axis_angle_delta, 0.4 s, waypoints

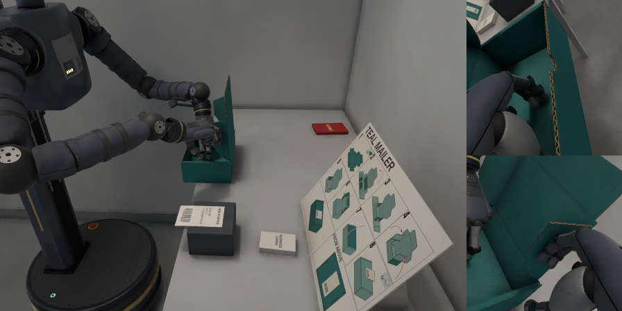R 541 -131 883, 30 28 -91, 67 62 41, 50, tips 15 15 125, 24 79 125, 6 79 125, -10 40 66, -21 39 60. L 503 40 767, 1 -1 -100, -28 96 -1, 72, tips 15 -2 124, 24 -90 125, 6 -89 125, -10 -40 66, -21 -39 59. Base. Camera 663 -1011 1380, -4 86 -51, 100 4 -1

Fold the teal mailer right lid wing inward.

right position: 2.6 5.1 0.0; rotation: -0.01 -0.02 -1.00 15.9; gripper: 5.1; thumb: 0.0 0.0 0.0; index: 0.0 0.2 0.0; middle: 0.0 0.0 0.0; ring: 0.0 0.0 0.0; little: 0.0 -0.1 0.0
left position: 0.0 0.1 -1.2; rotation: 0.38 0.92 0.00 0.4; gripper: 5.7; thumb: -0.2 -0.8 0.1; index: 0.0 0.1 0.0; middle: -0.1 -0.2 0.1; ring: 0.0 0.0 0.0; little: 0.0 0.0 0.0
base: 0.0 0.0 0.0
